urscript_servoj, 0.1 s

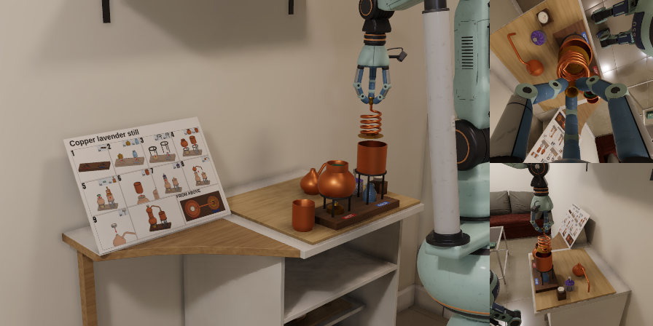R joints 13 -11 111 3 71 -141, 324 -70 329, 1 1 -100, -60 80 0, 12, tips 0 -14 146, 13 8 145, -12 7 145. Torso joints 256. Base. Camera -761 1359 640, 72 -64 -27, -66 -75 0
servoj([0.2318, -0.1923, 1.9430, 0.0463, 1.2359, -2.4559])
rq_move(233)
set_thumb([0.000, -0.014, 0.146])
set_index([0.013, 0.008, 0.145])
set_middle([-0.012, 0.007, 0.145])
set_torso([0.256])
set_base([0.000, 0.000, 0.0000])

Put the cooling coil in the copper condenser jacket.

servoj([0.2418, -0.2048, 1.9790, 0.0446, 1.2237, -2.5272])
rq_move(255)
set_thumb([0.000, -0.005, 0.141])
set_index([0.002, 0.001, 0.139])
set_middle([0.000, 0.002, 0.138])
set_base([0.000, 0.000, -0.0001])
